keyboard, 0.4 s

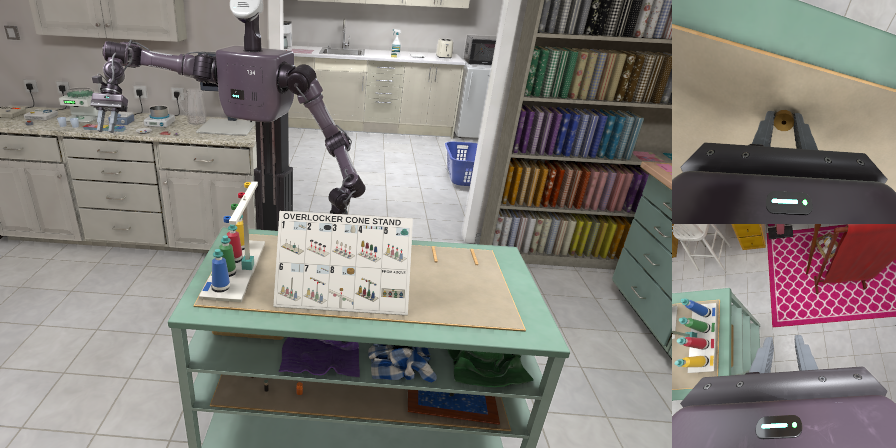R -791 535 1692, -5 82 -58, -100 -1 8, 30. L 44 985 1700, 1 100 0, 100 -1 10, 27. Base. Camera 1808, 2 46 89, 100 -4 0

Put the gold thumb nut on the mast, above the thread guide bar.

R> d1 s1 L> a4 r22 s1 x6
